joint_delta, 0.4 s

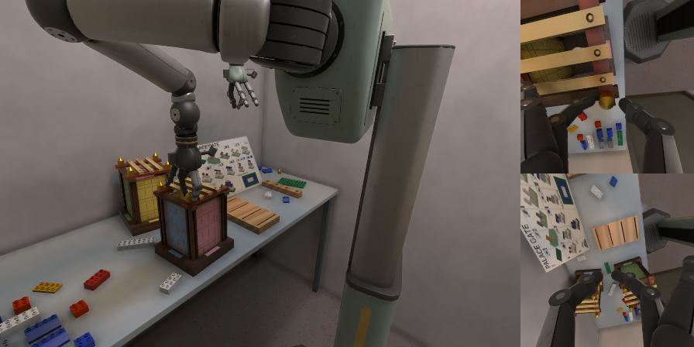R joints 136 46 -131 109 -76 27 -12, 499 -303 489, -1 0 -100, -92 39 1, 12, tips 0 -16 145, 23 102 129, 0 14 147, -23 101 131. L joints 97 25 -116 119 -67 -6 160, 406 98 269, 0 0 -100, -93 38 0, 34, tips 0 26 145, 23 -101 131, 0 -26 147, -23 -99 132. Torso joints 914. Base. Camera -96 644 604, 42 -84 -34, -89 -46 4

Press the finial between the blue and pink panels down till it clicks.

R500500500500500500500499t500500500i500500500m500500500r500502498 L512503509509491513507485t500495500i500498498m500508499r500497497 B500500500
